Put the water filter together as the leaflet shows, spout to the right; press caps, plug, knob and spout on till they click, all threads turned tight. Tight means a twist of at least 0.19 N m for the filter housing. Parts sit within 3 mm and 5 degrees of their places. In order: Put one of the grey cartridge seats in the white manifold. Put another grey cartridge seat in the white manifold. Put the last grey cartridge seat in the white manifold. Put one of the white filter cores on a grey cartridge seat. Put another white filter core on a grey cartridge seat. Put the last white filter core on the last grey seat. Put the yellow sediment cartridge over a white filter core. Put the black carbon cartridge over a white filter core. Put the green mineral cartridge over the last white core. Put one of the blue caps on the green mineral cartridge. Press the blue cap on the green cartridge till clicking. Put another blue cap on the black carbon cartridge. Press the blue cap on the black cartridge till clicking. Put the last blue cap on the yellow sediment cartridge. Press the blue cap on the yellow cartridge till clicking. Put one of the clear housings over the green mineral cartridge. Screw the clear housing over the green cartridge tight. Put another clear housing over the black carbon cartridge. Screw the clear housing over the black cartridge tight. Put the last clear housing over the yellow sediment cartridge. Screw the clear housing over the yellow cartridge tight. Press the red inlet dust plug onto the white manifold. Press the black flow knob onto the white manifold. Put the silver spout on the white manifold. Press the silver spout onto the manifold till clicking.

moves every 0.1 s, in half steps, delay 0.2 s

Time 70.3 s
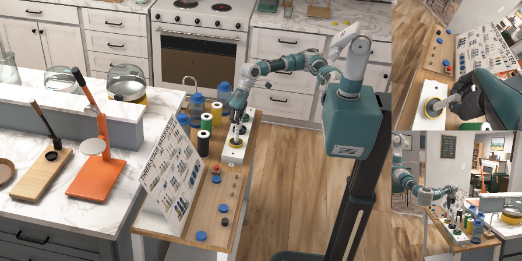C537 R549785654500600500443500418013t515534624i524560625m506562625r490542556l478542551e635737707

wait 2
R501498497
hold
Rt502513496i498493498m500494498r500501500
Rt501504499i499498499m500498499r500501500
Rt500499500i500501500m500501500r500499500
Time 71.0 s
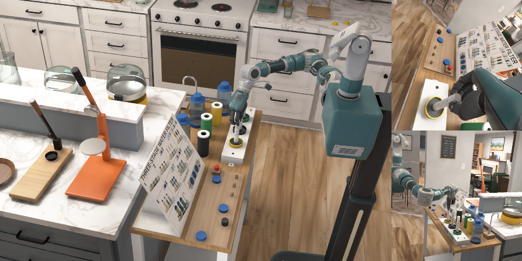C537 R549786654500600500443500418013t515534624i524560625m506562625r490542556l478542551e635738707

Rt500499500i500501500m500501500r500499500
Rt500499500i500502500m500502500
Rt500498500i500502500m500502500
R501496497t500494500i500506500m500506500r500500501l500499501
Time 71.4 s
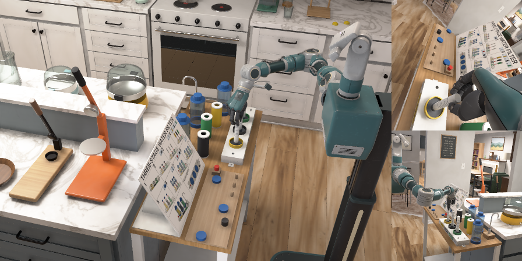C537 R549786654500600500443500418016t515532625i524562625m506564625r490542556l478542551e635738707

R501486497t500488500i500511500m500511500r500498503l501497503
R501472497t500485500i500515500m500515500r500499506l501498505
R502456499t500483500i500517500m500517500l500499503
R498448510t500484500i499516500m500515500r500500503l500501504
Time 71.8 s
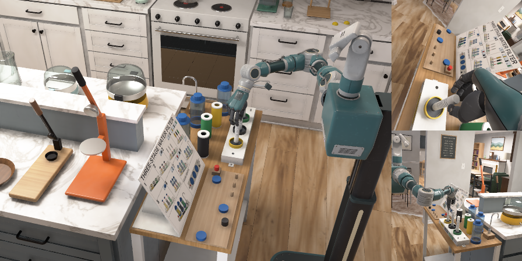C537 R549785654500600500443500418029t515526625i524568625m507570625r490541557l478541552e635737707

R485466539500492500500m500508500r500500502l500499504
R469492575500482500500r500500502
R457514597500472500500i500501500r500500502
R453520603500464500500r500500502l501500501
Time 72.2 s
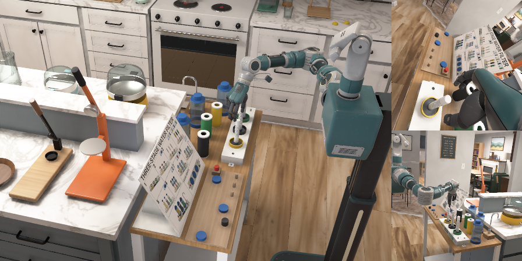C537 R548777657499600500444500417067t515506625i524588625m507589625r490540563l478540557e634736707

R453522603502464499500r500500502e431534482
R455522602503464501500e421528478
R456522604503466501500
R457524602502468499500
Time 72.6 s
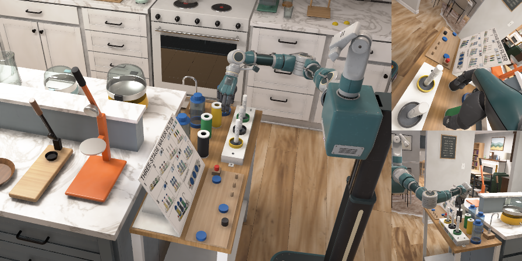C537 R539780678500600499464499407070t515505625i524589625m507589625r490540565l479539559e624743704

R461530587502474499500
R470538566504480498500
R486538537504488500500
R497530512
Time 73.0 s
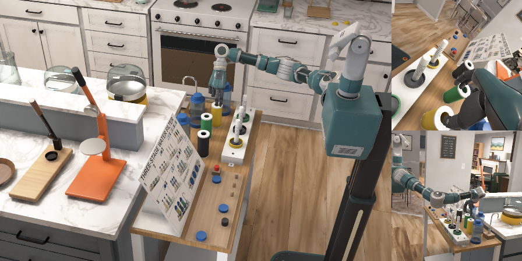C537 R530785698500600498484498401070t515504625i524589625m507589625r490540566l479539559e606746698

R504518500
hold
hold
hold
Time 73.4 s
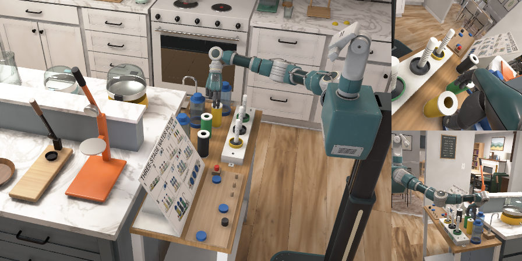C537 R528792703500600499490499401070t515504625i524589625m507589625r490540566l479539559e600747695

hold
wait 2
R503496497
hold
hold
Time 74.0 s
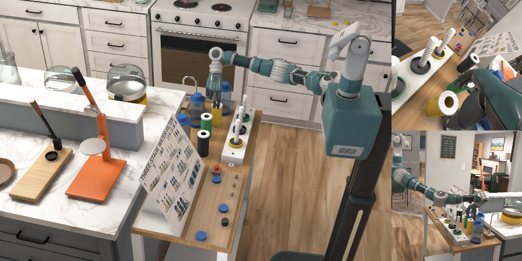C537 R528792703500600500489500401070t515504625i524589625m507589625r490540566l479539559e600747695

hold
R505516498t500501500i500497500m500497500
R507534501t500503500i500495500m500495500
R507540501m500495500
R504528498t500503500i500495500m500495500
